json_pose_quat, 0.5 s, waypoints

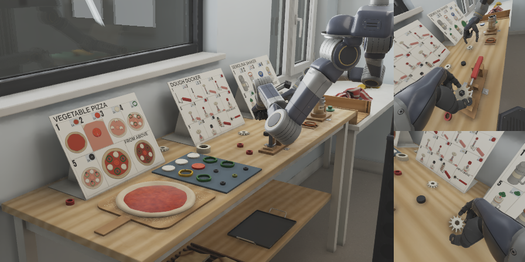R 526 -346 58, -11 33 -94, 95 31 0, 35, tips 15 12 124, 15 81 126, 7 43 74, -10 40 66, -21 39 59. L 415 9 119, -21 -23 -95, -71 70 -1, 20, tips 16 -22 125, 14 -70 126, 7 -44 67, -10 -42 60, -22 -40 54. Base. Camera -451 1774 713, 55 -78 -31, -82 -57 0
{"right": {"position": [0.526, -0.346, 0.058], "rotation": [0.141, -0.580, -0.795, -0.103], "gripper": 0.035, "thumb": [0.015, 0.012, 0.124], "index": [0.015, 0.081, 0.126], "middle": [0.007, 0.043, 0.074], "ring": [-0.010, 0.040, 0.066], "little": [-0.021, 0.039, 0.059]}, "left": {"position": [0.415, 0.009, 0.119], "rotation": [0.141, 0.380, -0.912, 0.065], "gripper": 0.020, "thumb": [0.016, -0.022, 0.125], "index": [0.014, -0.070, 0.126], "middle": [0.007, -0.044, 0.067], "ring": [-0.010, -0.042, 0.060], "little": [-0.022, -0.040, 0.054]}, "base": [0.000, 0.000, 0.000]}

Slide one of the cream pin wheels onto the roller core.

{"right": {"thumb": [0.015, 0.013, 0.124], "middle": [0.007, 0.043, 0.075], "ring": [-0.010, 0.041, 0.066]}, "left": {"position": [0.415, 0.008, 0.104], "gripper": 0.005, "thumb": [0.016, -0.029, 0.123], "index": [0.015, -0.063, 0.125], "middle": [0.006, -0.044, 0.067]}}
